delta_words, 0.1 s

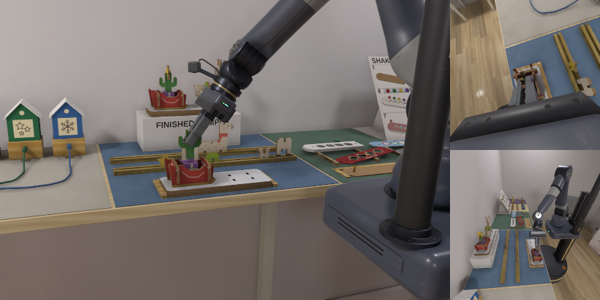R -71 257 948, -55 81 -20, -33 0 94, 6. Base. Camera 371, 1 28 96, 100 -3 0

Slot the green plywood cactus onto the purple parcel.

R right 1 down 4 tipaway 0 close 6 B500500500
